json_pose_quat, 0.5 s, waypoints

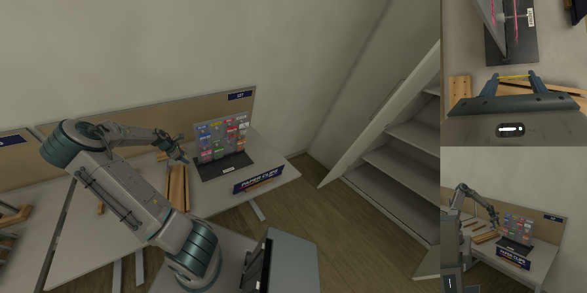R 348 -404 153, -35 -35 -87, -70 71 -1, 64. Base. Head -69 43. Camera -47 73 787, 26 -69 -68, -94 -35 0
{"arm": {"position": [0.348, -0.404, 0.153], "rotation": [0.235, 0.366, -0.895, 0.101], "gripper": 0.064}, "base": [0.000, 0.000, 0.000], "head": [-1.210, 0.747]}

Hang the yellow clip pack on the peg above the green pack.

{"arm": {"position": [0.231, -0.403, 0.197], "rotation": [0.104, 0.603, -0.779, 0.135], "gripper": 0.062}, "head": [-1.207, 0.747]}
